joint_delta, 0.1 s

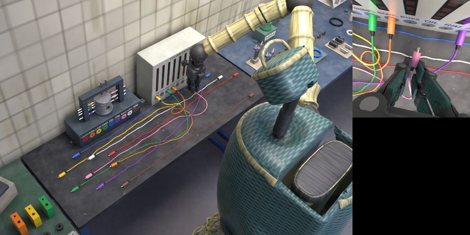R joints 131 44 30 118 -77 -52 65, 649 -281 907, 3 -1 -100, -17 -99 1, 12. Torso joints 642. Base. Camera -266 881 2312, 44 -51 -74, -70 -71 7

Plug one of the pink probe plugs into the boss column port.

R474484513482500513440488 B500500500
